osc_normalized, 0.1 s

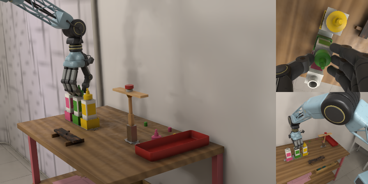R 691 511 162, 1 0 -100, -92 -39 0, 36, tips 0 -29 176, 30 25 178, 0 30 179, -30 24 178. Camera 165 -1229 516, 42 88 -21, 90 -44 -5

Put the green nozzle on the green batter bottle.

[-0.005, -0.002, -0.004, 0.000, 0.000, 0.000, 0.72, 0.000, -0.017, 0.005, 0.000, 0.000, 0.000, 0.000, 0.018, 0.004, 0.000, 0.000, 0.000]
